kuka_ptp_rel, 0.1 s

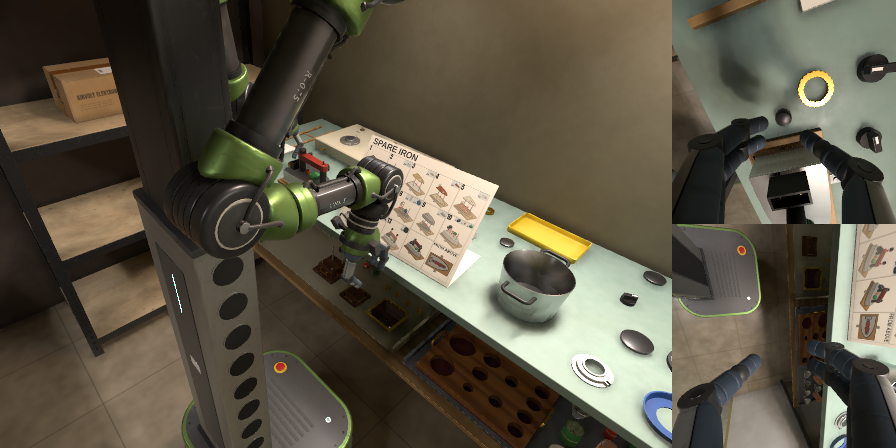R joints -3 -48 130 0 -104 1, 161 -216 164, 31 1 -95, 95 4 31, 49, tips 0 -34 146, 12 32 147, -12 32 147. L joints 42 12 66 40 -62 105, 480 494 71, 1 0 -100, 94 -33 1, 35, tips 0 26 145, 12 -25 147, -12 -27 147. Torso joints 839. Base. Camera -364 -641 775, 57 58 -59, 73 -68 4

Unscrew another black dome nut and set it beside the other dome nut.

R: PTP_REL {A1 -0.06, A2 0.01, A3 0.00, A4 0.02, A5 -0.02, A6 0.06}
R: GRIP(49.5)
L: PTP_REL {A1 -0.50, A2 -0.79, A3 4.51, A4 0.15, A5 -5.42, A6 -1.03}
L: GRIP(34.6)
